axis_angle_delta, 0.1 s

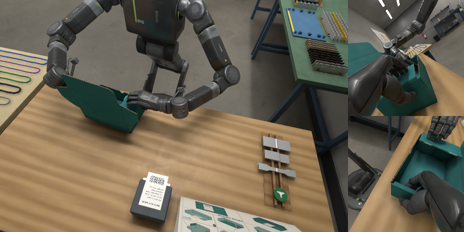R 434 -116 26, -37 -15 -92, -8 99 -13, 4, tips 19 38 122, 21 57 123, 5 58 123, -13 57 121, -27 59 109. L 427 106 81, 1 -63 -78, -2 78 -63, 54, tips 15 -12 124, 21 -81 125, 4 -81 125, -13 -82 122, -28 -83 110. Base. Camera 884 427 762, -55 -17 -82, -36 93 5

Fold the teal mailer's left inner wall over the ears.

right position: -0.1 0.1 -0.4; rotation: -0.25 -0.95 0.21 0.2; gripper: 0.0; thumb: 0.0 2.1 -0.9; index: -0.1 -0.9 -0.3; middle: 0.0 -0.3 -0.1; ring: 0.0 -0.2 0.0; little: -0.1 0.0 0.0
left position: 0.0 -0.3 -0.3; rotation: 1.00 -0.01 0.00 5.7; gripper: 5.3; thumb: 0.0 0.0 -0.1; index: 0.0 0.0 0.0; middle: 0.0 0.0 0.0; ring: 0.0 0.0 0.0; little: 0.0 0.0 0.0
base: 0.0 0.0 0.0
